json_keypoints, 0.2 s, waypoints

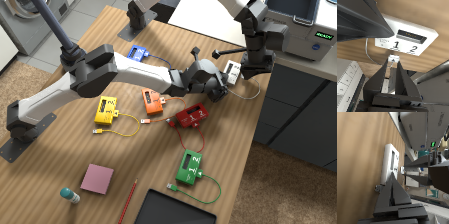R 492 253 907, 55 72 -43, 31 31 90, 0. L 555 288 917, 38 7 -92, -20 98 0, 25. Camera 622 -347 1680, -25 41 -88, 84 55 2
{"right": {"points": [426.3, 166.7, 958.7, 488.9, 249.7, 897.9, 495.1, 255.9, 916.0]}, "left": {"points": [510.1, 279.4, 1028.3, 550.8, 310.1, 917.4, 559.6, 266.1, 917.5]}}

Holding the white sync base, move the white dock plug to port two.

{"right": {"points": [427.6, 166.8, 960.3, 488.9, 249.8, 898.3, 495.2, 256.2, 916.2]}, "left": {"points": [507.8, 279.9, 1027.6, 550.0, 308.3, 917.1, 558.0, 268.9, 917.3]}}
